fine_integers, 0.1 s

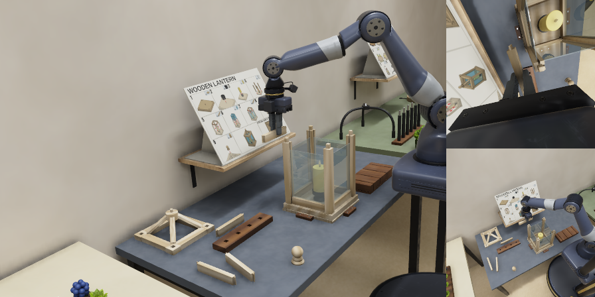R 506 322 1011, 0 2 -100, -100 -1 0, 13. Base. Camera -384 1561 1462, 65 -70 -31, -75 -65 -9
50617,32174,101147,-22227,21956,242,1288,0,0,0

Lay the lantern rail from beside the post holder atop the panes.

48195,27131,104165,-22083,22004,291,52,-3,2,-2
